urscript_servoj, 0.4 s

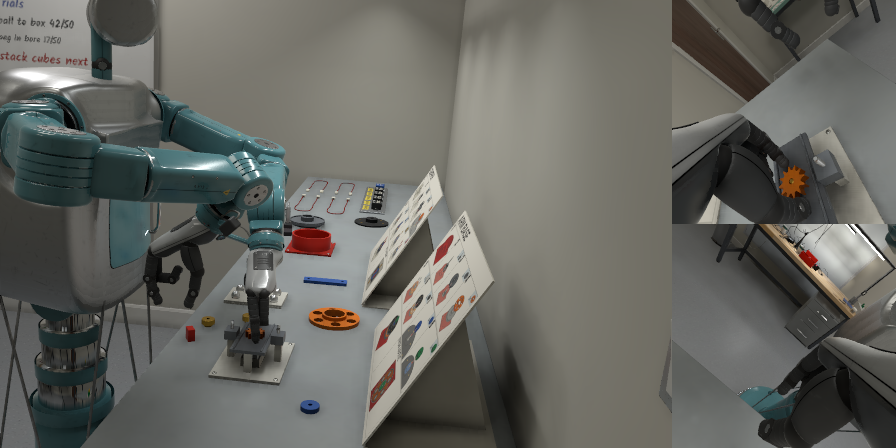R joints 100 60 -100 114 117 -104 -125, 330 -298 145, 0 0 -100, -100 -1 0, 20, tips 15 22 125, 15 71 126, 6 43 74. L joints 82 -6 -93 73 71 -47 7, 441 -192 62, 0 0 -100, -26 97 1, 25, tips 15 -19 124, 15 -75 125, 6 -43 74. Torso joints 280. Base. Camera 671 -1260 533, -9 97 -24, 99 11 7
servoj([1.7490, 1.0454, -1.7389, 1.9827, 2.0490, -1.8232, -2.1766]) # right
rq_move(201) # right
set_thumb([0.015, 0.022, 0.125]) # right
set_index([0.015, 0.071, 0.126]) # right
set_middle([0.006, 0.043, 0.074]) # right
servoj([1.4360, -0.1077, -1.6286, 1.2764, 1.2347, -0.8285, 0.1265]) # left
rq_move(189) # left
set_thumb([0.015, -0.019, 0.124]) # left
set_index([0.015, -0.075, 0.125]) # left
set_middle([0.006, -0.043, 0.074]) # left
set_torso([0.280])
set_base([0.000, 0.000, 0.0000])

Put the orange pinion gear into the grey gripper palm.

servoj([1.7492, 1.0461, -1.7387, 1.9837, 2.0490, -1.8231, -2.1763]) # right
rq_move(200) # right
set_middle([0.007, 0.043, 0.074]) # right
servoj([1.4700, -0.0997, -1.6042, 1.3098, 1.2496, -0.8665, 0.1439]) # left
rq_move(242) # left
set_thumb([0.016, -0.033, 0.122]) # left
set_index([0.016, -0.062, 0.123]) # left
set_middle([0.006, -0.043, 0.071]) # left
set_base([0.000, 0.000, 0.0002])
